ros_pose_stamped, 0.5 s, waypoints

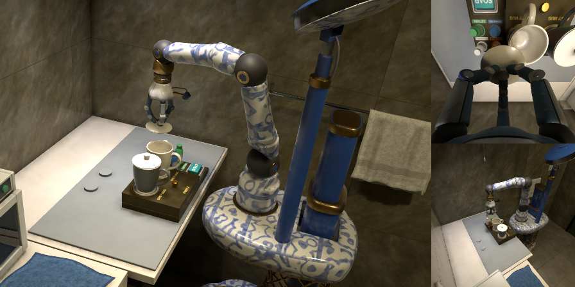R 448 -37 1071, 0 0 -100, 49 87 0, 16, tips 0 -15 146, 14 8 146, -15 9 146. Base. Camera -69 1313 1798, 19 -85 -48, -95 -28 11
pose: {position: {x: 0.4477, y: -0.0367, z: 1.0711}, orientation: {x: 0.254, y: 0.967, z: 0.002, w: 0.001}}
gripper: {position: 0.0162}
thumb: {thumb_x: 0.0000, thumb_y: -0.0155, thumb_z: 0.1464}
index: {index_x: 0.0138, index_y: 0.0077, index_z: 0.1462}
middle: {middle_x: -0.0147, middle_y: 0.0088, middle_z: 0.1458}
base: {forward: 0.0000, left: 0.0000, turn_left: 0.000}

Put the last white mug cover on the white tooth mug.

pose: {position: {x: 0.4178, y: 0.0201, z: 1.0543}, orientation: {x: 0.252, y: 0.968, z: -0.001, w: -0.004}}
gripper: {position: 0.0018}
thumb: {thumb_x: 0.0000, thumb_y: -0.0073, thumb_z: 0.1428}
index: {index_x: 0.0027, index_y: 0.0011, index_z: 0.1403}
middle: {middle_x: -0.0048, middle_y: 0.0028, middle_z: 0.1407}
